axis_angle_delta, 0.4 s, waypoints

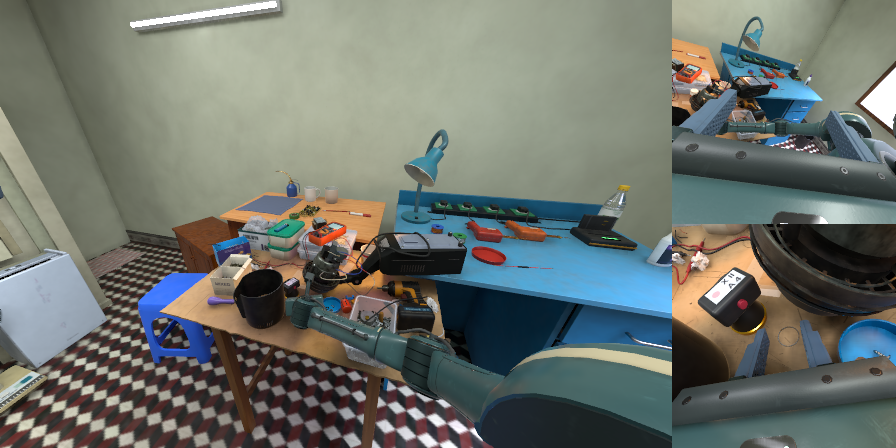R 681 -240 15, 78 -29 -56, -35 -94 0, 39. L 329 105 545, 18 -98 -8, -96 -19 22, 110. Camera 109 -44 577, 79 -44 -42, -49 -87 0

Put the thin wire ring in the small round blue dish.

right position: 0.1 -0.3 -0.2; rotation: -0.48 0.63 -0.61 0.4; gripper: 4.0
left position: 0.1 0.0 0.0; rotation: 0.16 0.97 -0.16 0.1
